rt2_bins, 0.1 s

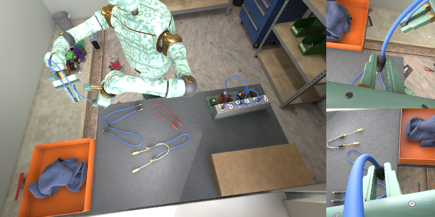R 579 2 318, 36 63 -69, 87 -50 0, 15. L 535 154 381, 44 -56 -70, -78 -62 1, 14. Base. Camera 607 671 1028, -32 -33 -89, -61 79 -7

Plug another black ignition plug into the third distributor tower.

0 133 119 135 120 133 111 255 147 127 122 127 128 143 255 128 128 128
